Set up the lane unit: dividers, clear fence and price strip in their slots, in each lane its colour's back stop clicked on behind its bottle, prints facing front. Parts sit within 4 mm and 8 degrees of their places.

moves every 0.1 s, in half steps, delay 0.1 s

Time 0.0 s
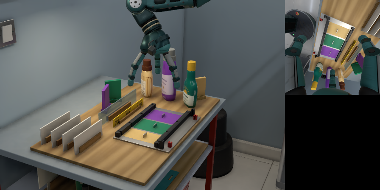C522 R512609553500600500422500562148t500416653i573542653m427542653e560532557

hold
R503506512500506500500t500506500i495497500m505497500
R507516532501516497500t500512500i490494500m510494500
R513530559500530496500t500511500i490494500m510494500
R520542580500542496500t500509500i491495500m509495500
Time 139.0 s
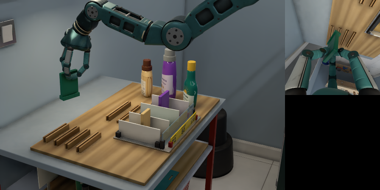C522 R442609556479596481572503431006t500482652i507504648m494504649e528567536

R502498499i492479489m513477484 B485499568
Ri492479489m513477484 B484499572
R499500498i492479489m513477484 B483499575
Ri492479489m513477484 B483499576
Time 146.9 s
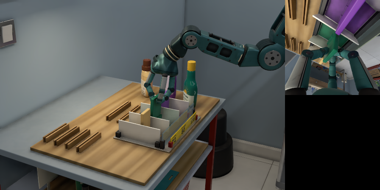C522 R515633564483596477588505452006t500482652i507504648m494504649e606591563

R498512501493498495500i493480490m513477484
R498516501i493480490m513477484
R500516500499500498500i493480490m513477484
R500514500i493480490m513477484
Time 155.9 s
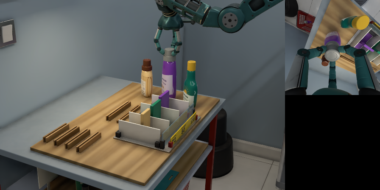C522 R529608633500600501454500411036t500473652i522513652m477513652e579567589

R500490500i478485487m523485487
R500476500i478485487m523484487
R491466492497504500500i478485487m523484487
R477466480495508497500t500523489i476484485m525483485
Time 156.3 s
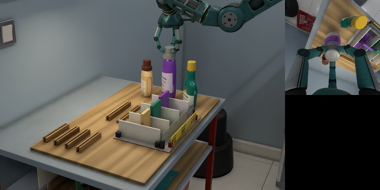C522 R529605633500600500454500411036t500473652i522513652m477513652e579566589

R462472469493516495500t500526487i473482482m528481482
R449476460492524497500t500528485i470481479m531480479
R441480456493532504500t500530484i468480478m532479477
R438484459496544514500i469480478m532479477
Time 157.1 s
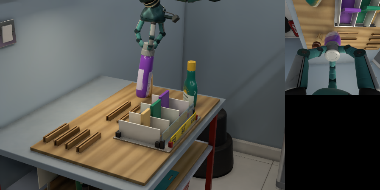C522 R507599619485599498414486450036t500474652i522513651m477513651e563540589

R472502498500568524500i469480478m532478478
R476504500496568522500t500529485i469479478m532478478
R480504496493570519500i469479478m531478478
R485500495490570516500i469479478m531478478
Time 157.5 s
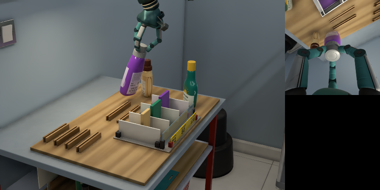C522 R500600618470595509405470499036t500474652i522513651m477513651e563537589

R489498491485570513500i469479478m531478478
R494494487482572510500i469479478m531478478
R500490484481570506500i469479478m531478478
R504486483479570500500i469479478m531478478
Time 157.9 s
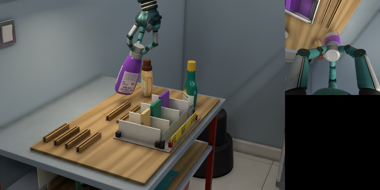C522 R498600616469594515421466551036t500474652i522513651m477513651e563537591

R504480480478570496500i469479478m531478478
R506476476478568493500i469479478m531478478
R509472474478566490500i469479478m531478478
R509470471478564490500i469479478m531478478
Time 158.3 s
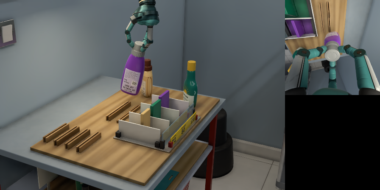C522 R500596611482597512458481589036t500474652i522513651m477513651e564536593

R509466471481564490500i469479478m531477478
R512464468481564490500i469479478m531477478
R515462466485562492500i469479478m531477478
R521460463489560491500t500530484i470479478m531477478
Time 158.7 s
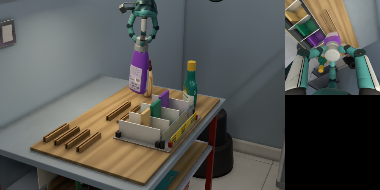C522 R502589604493600504504496600036t500474652i522513651m477513651e566541593

R528460462493558492500i470479478m531477478
R534460460496558495500i470479478m531477478
R541464456497558497500i470479479m531477478
R548468455497560500500t500529485i470479479m531477478
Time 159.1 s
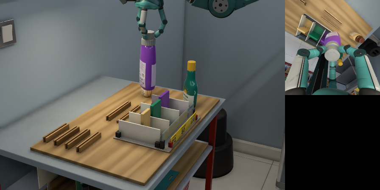C522 R508581595499600501546500589036t500474652i522513651m477513651e570554590

R554474455496562501500i470479479m531477478
R560480453492564499500t500530484i470479479m531477478
R563490453490564498500i470479479m530477478
R562504459492558499500i470479479m530477478
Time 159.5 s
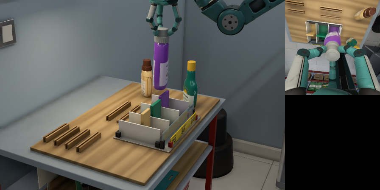C522 R520577585498600497582503558036t500474652i522513651m477513651e577567583

R555520468497544500500i470479479m530477478
R546538483507530496500i470479479m530477478
R532544494510516494500i470479479m530477478
R513540499i470478479m530477478
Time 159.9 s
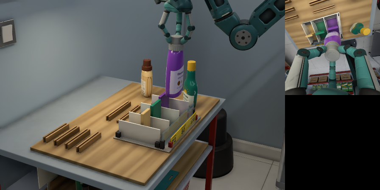C522 R532583580499600498595502531036t500474652i522513651m477513651e586578576

R501526502503500500500i470478479m530477478
R498512501i470478479m530477478
R500500500i470478479m530477478
Ri470478479m530477478
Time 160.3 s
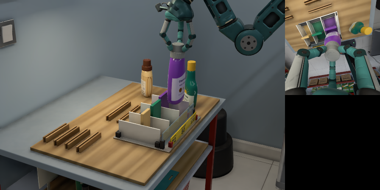C522 R532589580499600500595501530036t500474652i522513651m477513651e591582574

Ri470478479m530477478
R500496500t500525488i476481484m525479483
R494500502499500498500t500522490i479483488m521481487
R493506504t500520492i482485490m518482489
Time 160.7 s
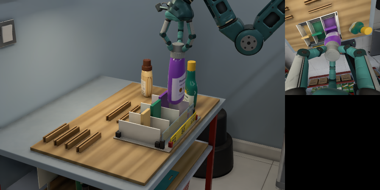C522 R532589580499600500595500530036t500474652i522513651m477513651e591582574

R495512504t500518492i485486491m516483490
R498522501498498501500t500517493i486486492m515484491
R500532500t500516493i487487492m513485492
R500536500t500515494i488487494m513485493
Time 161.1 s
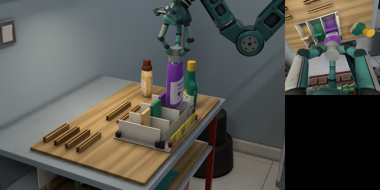C522 R531593580500600499595501531036t500473652i523513652m477513652e592582574

R500538500i489488494m512486493
R500534500i489488494m512486493
R502530499t500514494i489488494m511486493
R502522499i490488494m511486493
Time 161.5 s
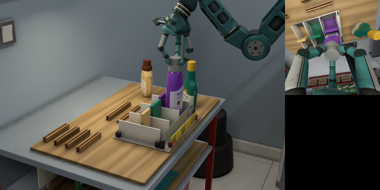C522 R531602580500600499595501531037t500473652i523513652m477513652e597586573

R502516499i490488494m511486493
R503508500i490488494m511486493
Ri490488495m511486494
R500498500i490488495m510486494
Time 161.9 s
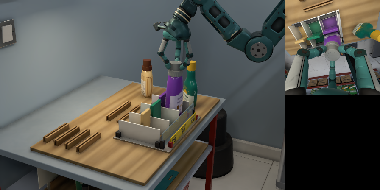C522 R531605580500600499595501531037t500473652i523513652m477513652e599587572

Ri490488495m510486494
Ri490488494m510486493
R502498499i490488494m510486494
R500500500502500499500i490488494m510486494
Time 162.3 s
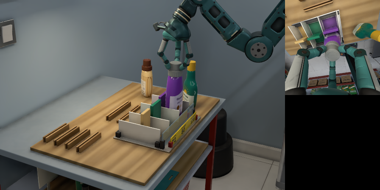C522 R531605580500600499595501531037t500473652i523513652m477514652e599587572

R500502500i491488495m510486494
R500502500i491488495m510486494
R501502502i491488494m510486494
R501500502i491488494m510486494
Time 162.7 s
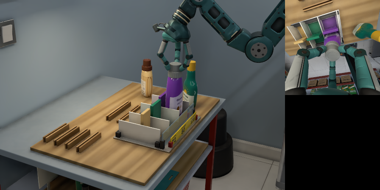C522 R531607580500600500595500531037t500473652i523513652m477514652e599587572

Rt500514495i491488494m510486494
R502500499i491488495m510486494
Ri491488495m510486494
R500498500i491488495m510486494
Rt500514494i491488495m510486494
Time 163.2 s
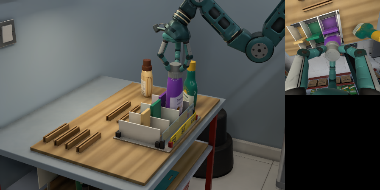C522 R531607580500600500595500531037t500473652i523513652m477514652e599587572

Rt500491501i506503501m495503501
Rt500488502i508505502m492505502
Rt500488502i508505502m492505502
R502502499t500488502i508505502m492505502
Rt500488501i509505501m491505501
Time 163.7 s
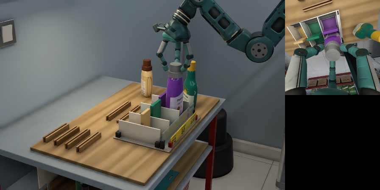C522 R531607580500600500595500531053t500463654i529517653m470517653e599587572

R500502500t500488500i509505501m491505501
Rt500488500i509505501m491505501
Rt500489499i509505500m491505500
Rt500489499i508504500m492505500
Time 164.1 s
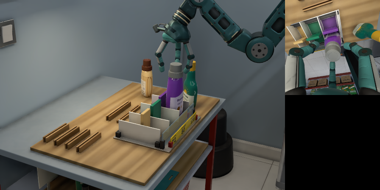C522 R531607580500600500595500531078t500449655i539523655m461523655e599587572

Rt500490498i507504499m493504499
Rt500492498i507504499m493504499
Rt500495499i506504499m494504499
Ri506504499m493504499
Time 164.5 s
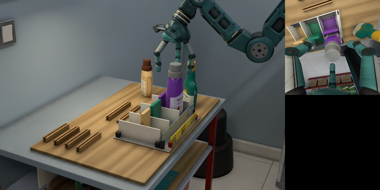C522 R531607580500600500595500531100t500436653i548528654m452528654e599587572

Ri506504499m494504499
R500496500t500509500i501500499m500500499
R500480500t500515500i494497499m507496499
R500462500t500515500i492495499m509495499
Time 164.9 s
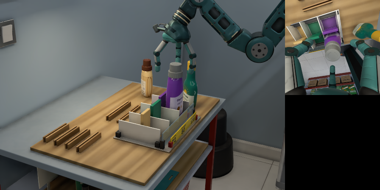C522 R531607580500600500595500531110t500435653i554531653m446531653e599587572

R497456508499502498500i491495500m510494500
R490460522500506497500i490494500m510494500
R478470548500512497500t500502500i490494500m510494500
R467480574499516498500t500505500i490494500m510494500
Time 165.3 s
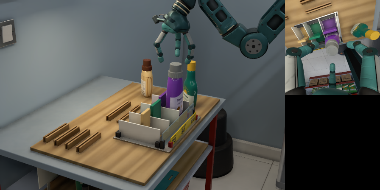C522 R530598582501600500596499529084t500450653i544525653m457525653e594584574

R461492595499520498500t500510500i496497500m504497500
R456502608502522499500t500506500m501500500
R454510609502522499500t500504499i494496499m506497499
R456514608500522500500t500502500i498499500m502499500
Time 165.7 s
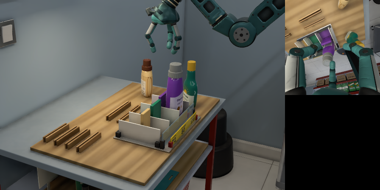C522 R522596602503600499599498515067t500458653i536521653m464521653e587576584

R459518605501520502500t500504499i496498499m504498499
R459522602503518503500t500510498i491495497m509495497
R463528594504518505500t500501500i499499500m501499500
R469534583504516505500i503502501m497502501
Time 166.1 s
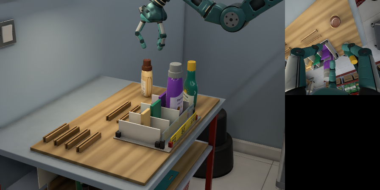C522 R512600625503600498600497499056t500462652i531518652m469518651e581565595

R477538562504510505500
R485540540503506503500
R493540519503504503500
R498534504
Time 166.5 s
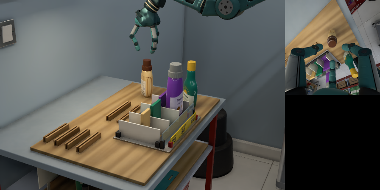C522 R507608639501600499600499490060t500461652i533519652m467519652e579557602

R499520498
hold
hold
hold
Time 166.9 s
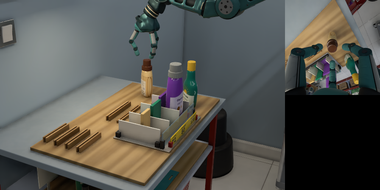C522 R507612640500600500599500490061t500461652i534519652m467519652e579558602

hold
hold
R502502499
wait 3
R499514498t500504500i496498500m504498500
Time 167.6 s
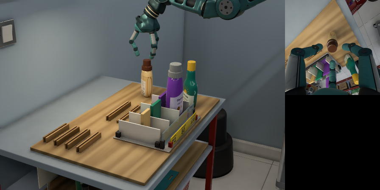C522 R507613640500600500599500490061t500461652i534519652m467519652e579558601

R499528498500502500500
R499534498t500504500i496498500m504498500
R500534500t500504500i496498500m504498500
R500526500t500504500i496498500m504498500
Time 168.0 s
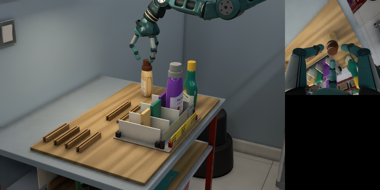C522 R507618640500600500599500489053t500465652i530518652m470517652e579558601

R500518500t500504500i496498500m504498500
Rt500504500i496498500m504498500
Rt500504500i496498500m504498500
Rt500504500i496498500m504498500
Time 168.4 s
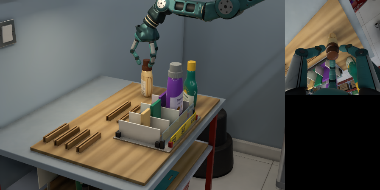C522 R507622640500600500599500489044t500470652i526515652m474515652e579557601

Rt500504500i496498500m504498500
Rt500504500i496498500m504498500
Rt500504500i496498500m504498500
Rt500504500i496498500m504498500
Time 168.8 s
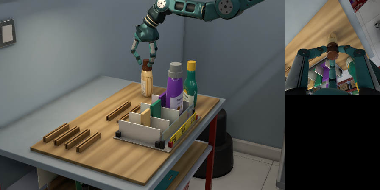C522 R507622640500600500599500489034t500475652i522513652m478512652e579557601

R500500500t500504500i499500500m501499500
Rt500510496i487492494m513493494
Rt500520490i474485484m526485484
Rt500528483i464479473m535480473
Rt500527484m534481474
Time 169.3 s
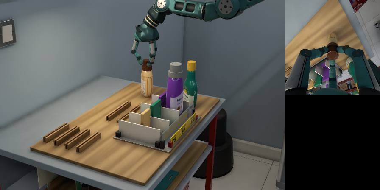C522 R507622640500600500599500489027t500479652i520511652m482511652e579557601

Rt500526485m533481475
hold
hold
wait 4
R500482500
